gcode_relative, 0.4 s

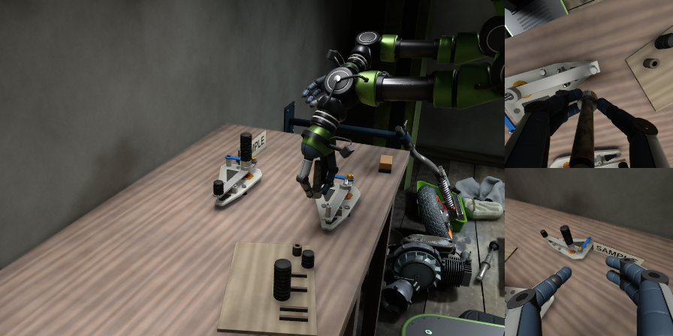R 577 -134 212, 75 33 -57, 40 -91 0, 49, tips 0 -34 145, 12 33 146, -12 33 146. L 511 198 98, 0 1 -100, 53 85 1, 19, tips 0 19 145, 12 -18 147, -12 -18 147. Base. Camera 396 1188 596, 24 -88 -41, -97 -26 0

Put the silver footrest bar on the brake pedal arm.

T1 G91 G1 X0.0 Y0.0 Z0.0 A0.0 B0.0 C0.0 S49.8
T2 G91 G1 X-37.6 Y-83.4 Z8.4 A-0.1 B-0.1 C14.5 S4.9
